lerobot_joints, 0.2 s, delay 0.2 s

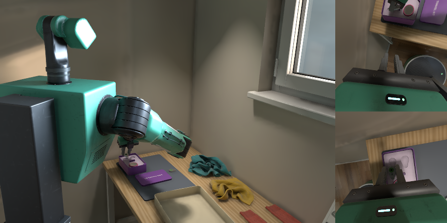R joints 56 13 -74 77 -130 67 16, 663 57 96, 28 29 -91, 71 -70 -1, 25. L joints 34 41 -53 132 -146 96 23, 476 159 187, 41 -8 -91, -63 -74 -22, 18. Torso joints 734. Base. Camera -774 -633 812, 92 28 -28, 30 -95 2
{"right_j1.pos": 56.3, "right_j2.pos": 12.5, "right_j3.pos": -73.5, "right_j4.pos": 77.4, "right_j5.pos": -129.8, "right_j6.pos": 66.6, "right_j7.pos": 16.0, "right_grip.pos": 23, "left_j1.pos": 34.1, "left_j2.pos": 41.2, "left_j3.pos": -53.3, "left_j4.pos": 131.8, "left_j5.pos": -146.2, "left_j6.pos": 96.1, "left_j7.pos": 23.1, "left_grip.pos": 16, "t1.pos": 734.0, "forward.pos": 0.0, "left.pos": 0.0, "turn_left.pos": 0.0}

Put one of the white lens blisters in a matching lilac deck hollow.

{"right_j1.pos": 56.3, "right_j2.pos": 8.6, "right_j3.pos": -73.9, "right_j4.pos": 69.6, "right_j5.pos": -129.9, "right_j6.pos": 63.3, "right_j7.pos": 13.2, "right_grip.pos": 22, "left_j1.pos": 34.0, "left_j2.pos": 41.2, "left_j3.pos": -53.3, "left_j4.pos": 131.9, "left_j5.pos": -146.2, "left_j6.pos": 96.0, "left_j7.pos": 23.1, "left_grip.pos": 16, "t1.pos": 734.1, "forward.pos": 0.0, "left.pos": 0.1, "turn_left.pos": 0.0}
